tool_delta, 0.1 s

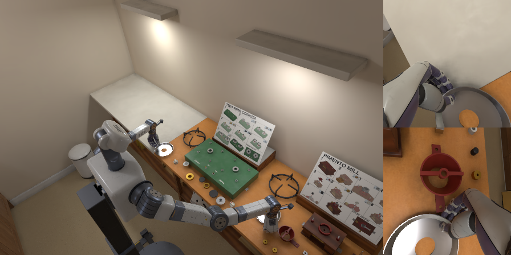R 304 1444 747, -1 87 50, 3 50 -87, 8, tips 15 35 124, 20 57 125, 4 59 125, -12 59 122, -28 61 109. L -434 1445 1483, 33 87 -37, 57 -50 -65, 9, tips 15 -34 124, 21 -58 125, 4 -58 125, -12 -60 122, -28 -61 109. Base. Camera 2323, -7 66 75, 99 11 0

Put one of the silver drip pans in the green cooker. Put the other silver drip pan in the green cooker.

R500502500500500500492t500505500i501496500m500495500r500494500l500494500 L500497501500500500493t500496500i500503500m500504500r500506500l500505500 B500500500
